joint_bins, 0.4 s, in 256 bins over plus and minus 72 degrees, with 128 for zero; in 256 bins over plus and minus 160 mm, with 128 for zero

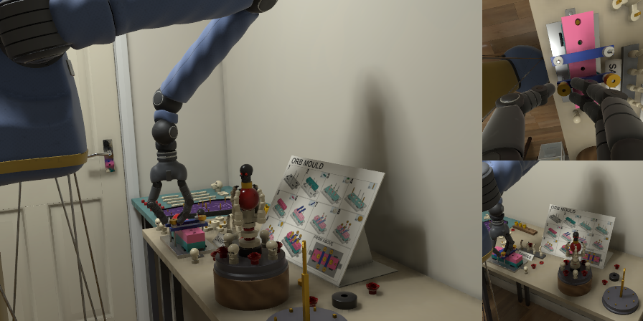R joints 103 -2 -131 130 -49 -15 -134, 419 57 106, 2 0 -100, 97 -24 1, 26, tips 0 -25 176, 15 24 178, -15 23 178. Torso joints 838. Base. Camera 53 -1442 505, 37 92 -15, 92 -38 -5

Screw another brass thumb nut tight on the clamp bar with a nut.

130 127 125 128 132 128 81 27 128 132 128 128 124 128 128 123 128 129 128 128 128
